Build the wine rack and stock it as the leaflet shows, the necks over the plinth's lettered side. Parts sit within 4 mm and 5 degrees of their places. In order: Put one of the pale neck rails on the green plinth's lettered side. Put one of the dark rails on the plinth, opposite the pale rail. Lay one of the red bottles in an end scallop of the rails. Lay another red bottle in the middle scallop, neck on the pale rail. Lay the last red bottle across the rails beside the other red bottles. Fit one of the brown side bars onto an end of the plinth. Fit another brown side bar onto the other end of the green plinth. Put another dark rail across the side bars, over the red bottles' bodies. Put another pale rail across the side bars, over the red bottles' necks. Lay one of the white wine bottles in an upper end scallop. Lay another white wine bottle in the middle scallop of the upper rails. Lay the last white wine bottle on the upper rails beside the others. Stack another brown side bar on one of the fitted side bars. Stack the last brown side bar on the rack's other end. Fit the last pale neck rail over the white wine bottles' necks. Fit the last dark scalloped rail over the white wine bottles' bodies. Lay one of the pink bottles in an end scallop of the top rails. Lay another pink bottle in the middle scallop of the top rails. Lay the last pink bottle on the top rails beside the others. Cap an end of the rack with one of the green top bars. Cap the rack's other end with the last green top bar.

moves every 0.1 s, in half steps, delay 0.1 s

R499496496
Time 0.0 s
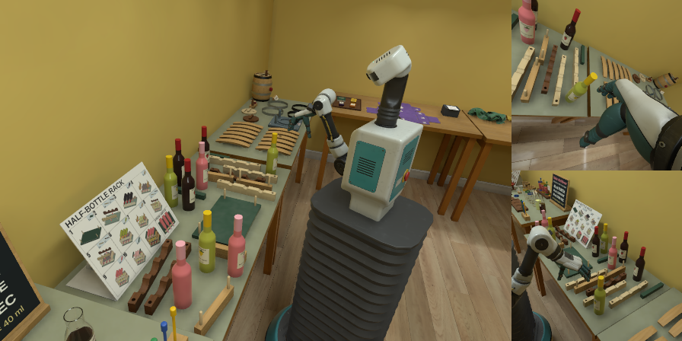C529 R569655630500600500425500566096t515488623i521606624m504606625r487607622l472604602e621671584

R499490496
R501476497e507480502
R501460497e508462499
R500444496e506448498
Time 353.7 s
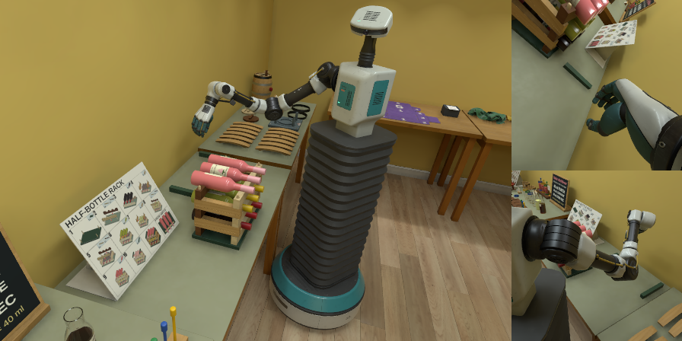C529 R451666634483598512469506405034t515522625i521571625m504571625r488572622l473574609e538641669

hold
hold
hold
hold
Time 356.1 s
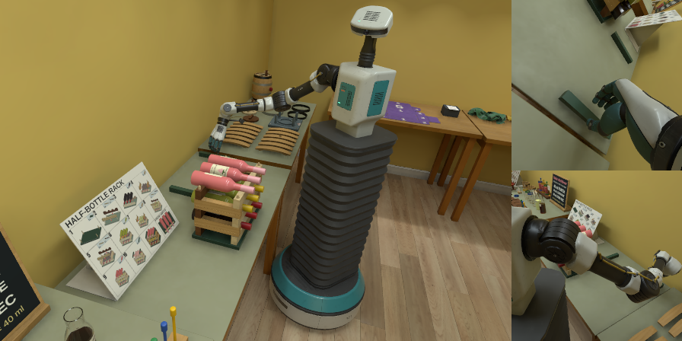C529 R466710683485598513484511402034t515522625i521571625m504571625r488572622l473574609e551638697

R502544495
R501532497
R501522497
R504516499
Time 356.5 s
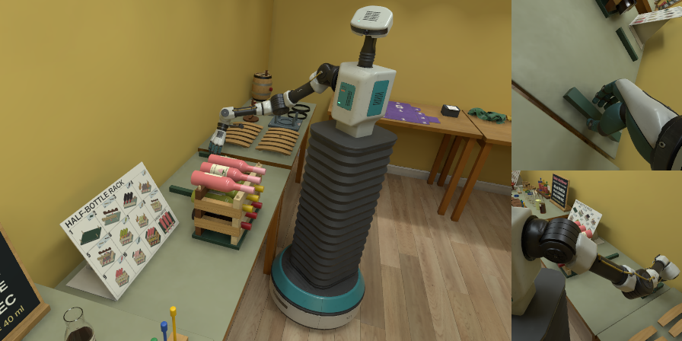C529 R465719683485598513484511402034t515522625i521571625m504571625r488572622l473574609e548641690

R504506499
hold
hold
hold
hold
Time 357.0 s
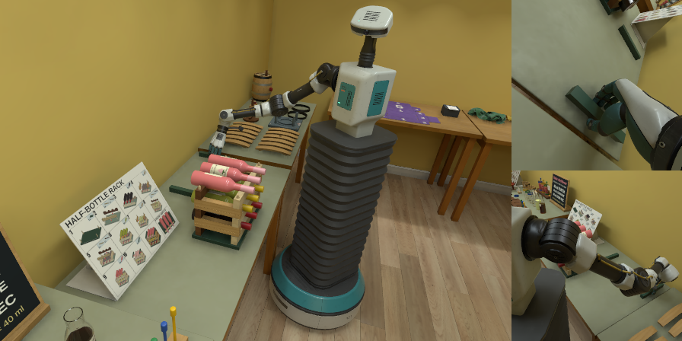C529 R465722683485598513484511402034t515522625i521571625m504571625r488572622l473574609e547642687

Rt500506500i500495500m500495500r500495500l500495500
R504496499
Rt500506500i500495500m500495500r500495500l500495500
Rt500505500i500495500m500495500r500495500l500495500
Rt500500499i500495500m500495500r500495500l500495500
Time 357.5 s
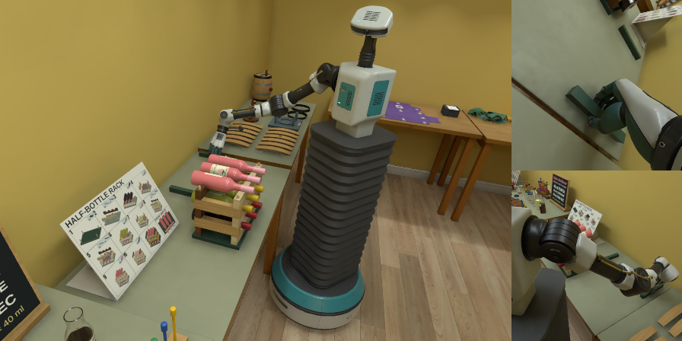C529 R465722683485598513484511402023t515528625i521567626m504566625r488566622l472568609e547642687

Rt500499500i500500499m500495500r500495500l500495500
Rt500507498i500497499m500500499r500495500l500495500
Rt501519495i499493498m500499499
Rt503528491i499487497m500496498
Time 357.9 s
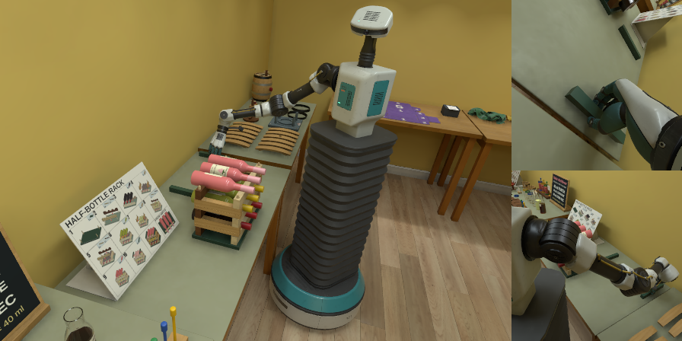C529 R465722683485598513484511402021t515528624i521565625m504563625r488560622l472562609e547642687

Rt503528490i499485495m500494497r500495498
Rt502526490m500493497r500494497
Ri500484494
R503494497i500484495
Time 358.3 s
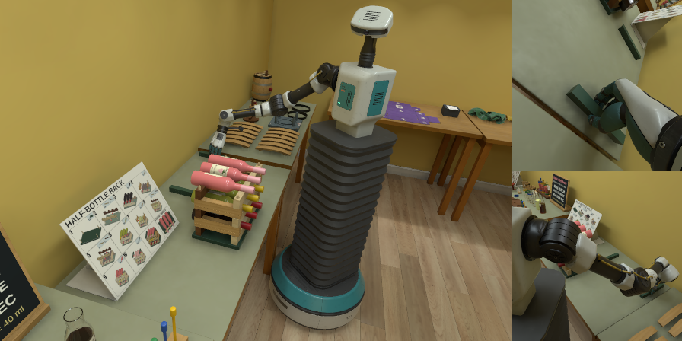C529 R466722683485598513484511402018t516531624i520565625m504563625r487560622l472561609e547642687

R503490497r501496499
R504482499
R504472500
R504464500
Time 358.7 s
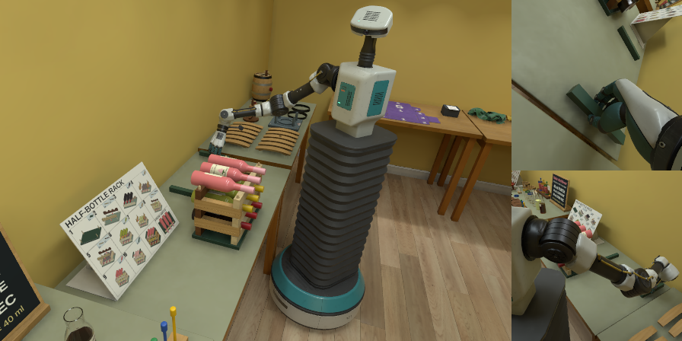C529 R466720682485598513484511402018t516531624i521565626m504563625r488561622l472561609e548642689

R502458499
R502458499
R504464499
R504474499
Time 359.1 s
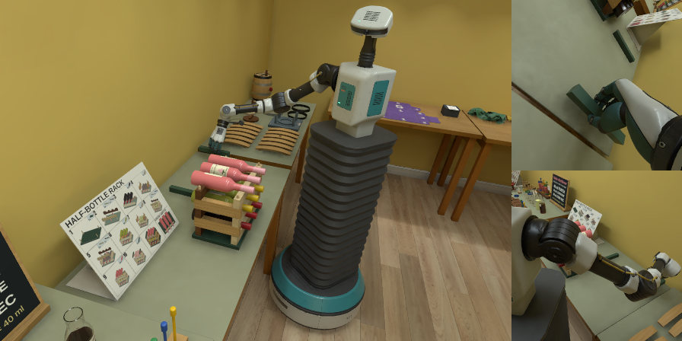C529 R466712683485598513484511402018t516531624i521565626m504563625r488561622l472561609e550640694

R504486499t500525491r500495498
hold
hold
R490464469499502498500
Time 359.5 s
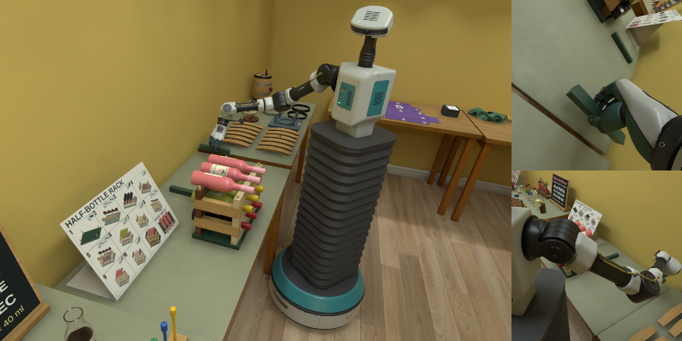C529 R466710683485598513484511402019t516531624i521565625m504563625r487560622l472561609e551638697

R480434441499502496500
R475420430498502494500
R477420429500504494500
R479418429500504494500
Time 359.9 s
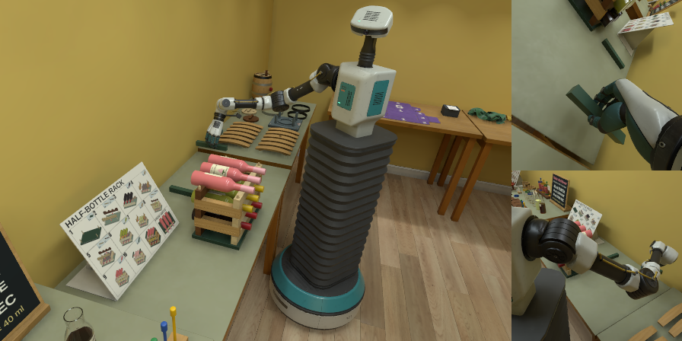C529 R462698672488599512482510402019t516530624i521565625m504563625r487560622l472561609e548638694

R480420431499504496500
R482418430499506498500
R486418430499506498500
R489418432499506498500
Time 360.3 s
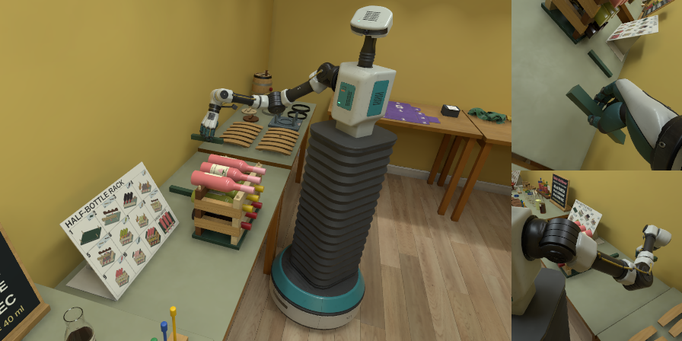C529 R457681657491599513479511403019t515530624i521565625m504563625r487560622l472561609e543638687

R489418432499506498500
R491418431497506499500
R493416432497508499500
R496416433498508501500
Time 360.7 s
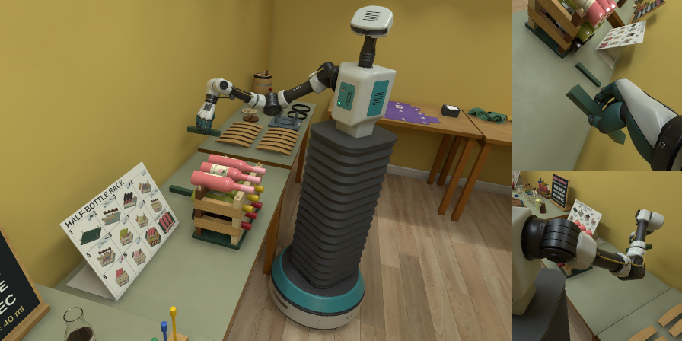C529 R455665642493599512474510404019t515530624i521565625m504563625r487560622l472561609e537637676

R498418434498506501500
R499424442498506501500
R501438452500506500500
R503464473
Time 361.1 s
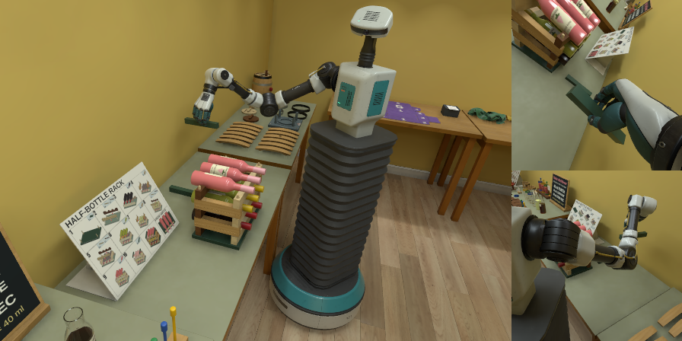C529 R454649629494599511469508405019t515530624i521565625m504563625r487560622l472561609e531634664

R503486490
Rt499525490i499483494m500494498r501495498
hold
hold
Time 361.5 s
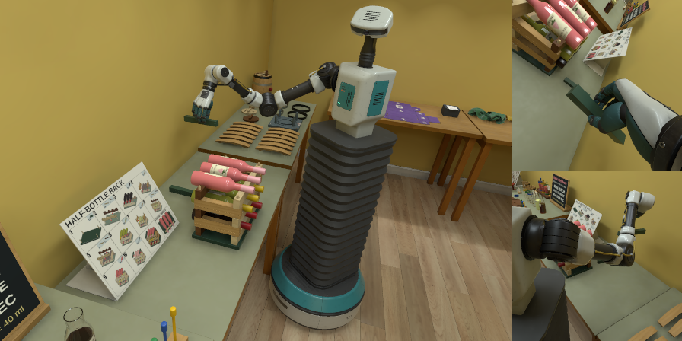C529 R454646627494599511469509405019t515531624i521565625m504563625r488560622l472561609e530633660

hold
B501501504
B504503515
B508506531
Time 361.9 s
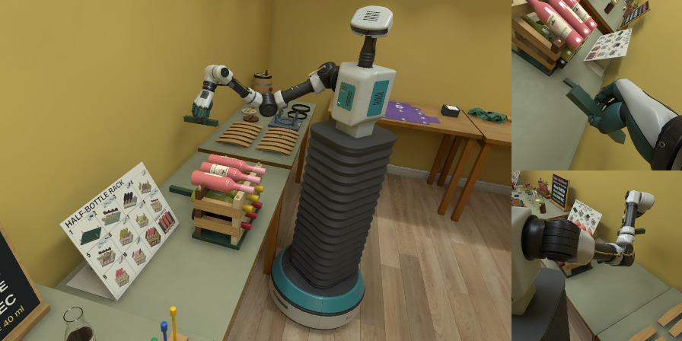C529 R454646625494599511470509405019t515530624i520565625m504563625r488560622l472561609e529633660

R502496493501500502500 B513510546
B516513558
B518515567
B518516569
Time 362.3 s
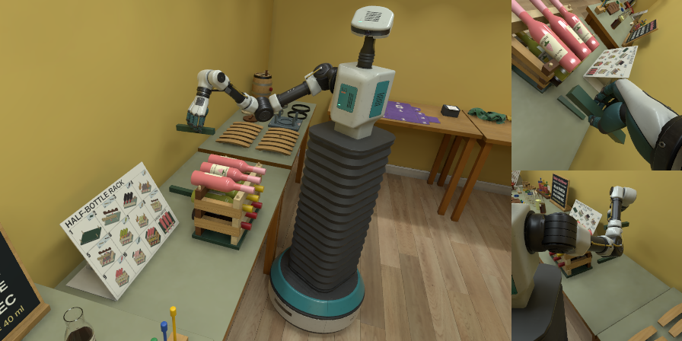C529 R452646593492599510484508402019t515530624i520565625m504563625r488560622l472561609e523633641

B518516568
B517514564
B514511554
B511509542
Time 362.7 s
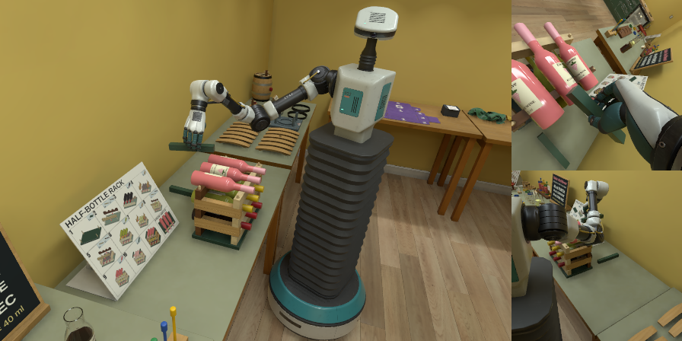C529 R456646549490599508503509400019t515530624i520565625m504563625r488560622l472561609e517633611

B507506527
hold
hold
hold
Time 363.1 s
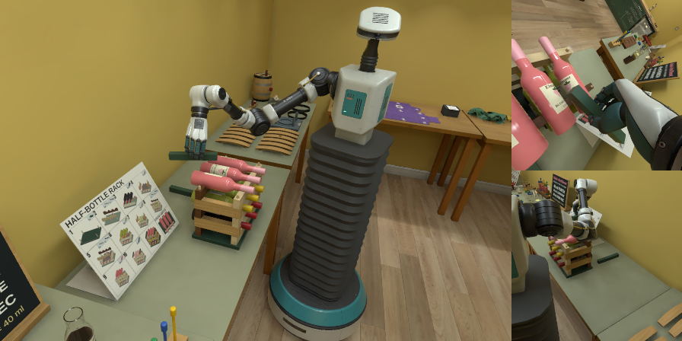C529 R460646535489599508510509401019t515530624i520565625m504563625r488560622l472561609e516633598

R503496501
hold
hold
Rt500524491i500483494
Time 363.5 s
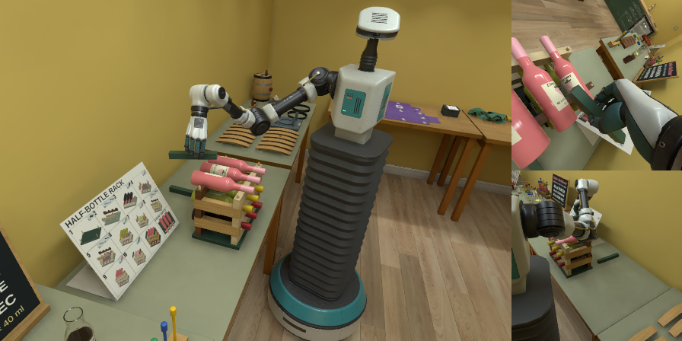C529 R459646536490599507510508401019t515530624i520565625m504563625r488560622l472561609e516633598

hold
hold
R525502471499504503500
R548508436500510504500
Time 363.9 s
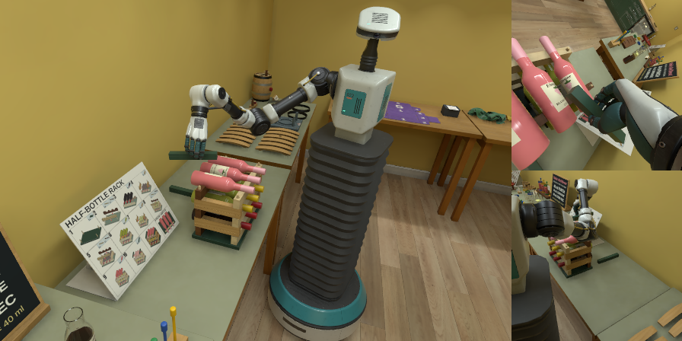C529 R460646536490599508510509401019t515530624i521564625m504563625r488560622l472561609e516633598

R561510419500512504500
R562508421500514504500
R561512425500514504500
R561514431500514504500
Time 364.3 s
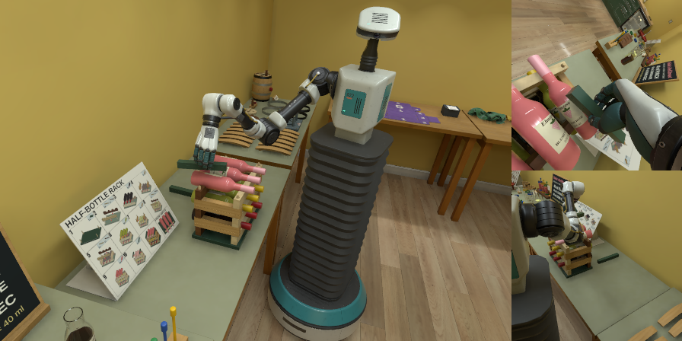C529 R472649519487599508500508400019t515530624i521564625m504563625r488560622l472561609e525639585

R562516433498514505500
R562520438498516505500
R550528453498516505500
R535532469500514504500
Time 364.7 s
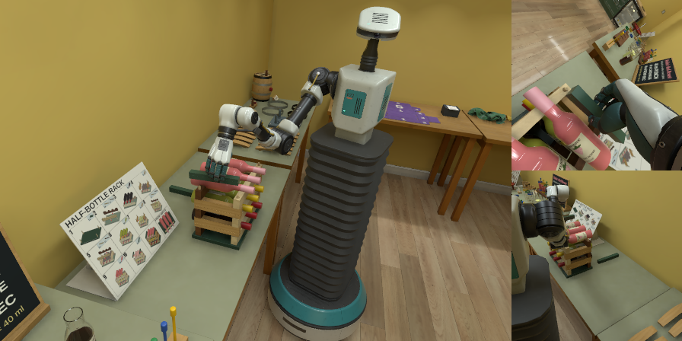C529 R484654506485599508488507401019t515530624i521564625m504563625r488560622l472561609e540644573

R518520487500508504500
R507506497
hold
hold
